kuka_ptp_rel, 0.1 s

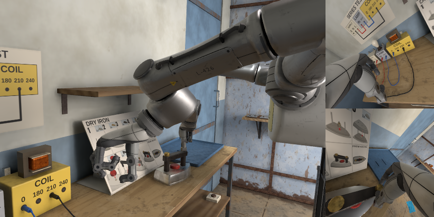R joints 100 21 -104 99 -94 94 -15, 478 -27 119, 0 0 -100, 37 -93 0, 10, tips 17 33 122, 18 69 124, 7 48 70, -11 46 62. L joints 94 121 -112 121 -125 38 -124, 455 552 210, 13 11 -99, -94 -29 -16, 19, tips 16 -26 122, 17 -75 123, 6 -47 80, -11 -43 71. Torso joints 738. Base. Camera 138 998 448, 40 -91 -13, -91 -40 3

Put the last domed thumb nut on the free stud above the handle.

R: PTP_REL {A1 -0.58, A2 -0.07, A3 0.27, A4 -1.44, A5 1.75, A6 0.73, A7 2.25}
R: GRIP(0.0)
R: SET_thumb({thumb_x -0.9, thumb_y 1.4, thumb_z -0.1})
R: SET_index({index_x -0.1, index_y -1.2, index_z -0.1})
L: GRIP(19.0)
